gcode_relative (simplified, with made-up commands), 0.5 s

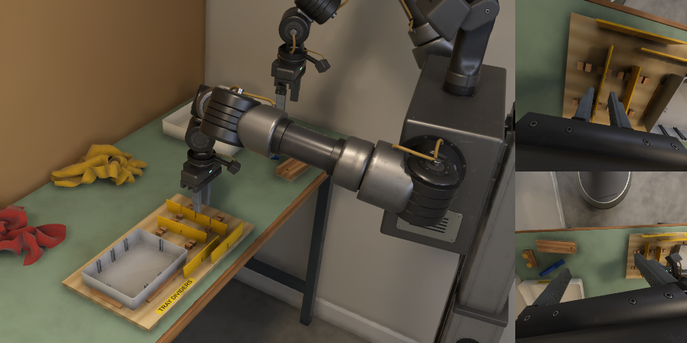R 436 -129 309, 0 0 -100, 0 100 0, 110. L 585 57 82, 0 0 -100, 18 98 0, 26. Camera 79 1191 990, 26 -80 -54, -94 -34 6

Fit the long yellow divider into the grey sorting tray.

T2 G91 G1 X-1.0 Y-0.3 Z-13.7
